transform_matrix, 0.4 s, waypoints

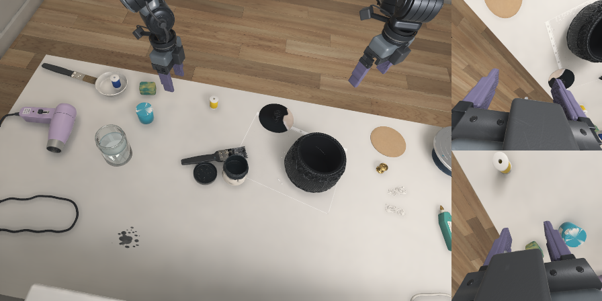R 77 -445 98, 13 7 -99, 62 -78 3, 58. L 391 -21 220, 0 0 -100, 0 -100 0, 94. Base. Camera 659 -675 799, -38 30 -88, 51 86 8
right matrix: 0.773 0.620 0.132 0.077 0.616 -0.784 0.073 -0.445 0.149 0.025 -0.989 0.098; gripper: 0.058
left matrix: 1.000 0.001 0.002 0.391 0.001 -1.000 -0.001 -0.021 0.002 0.001 -1.000 0.220; gripper: 0.094
base: 0.000 0.000 0.000

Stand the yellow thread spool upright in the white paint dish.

right matrix: 0.647 0.763 0.001 0.163 0.763 -0.647 0.000 -0.351 0.001 0.000 -1.000 0.082
left matrix: 1.000 0.000 0.002 0.391 0.000 -1.000 -0.001 -0.021 0.002 0.001 -1.000 0.220
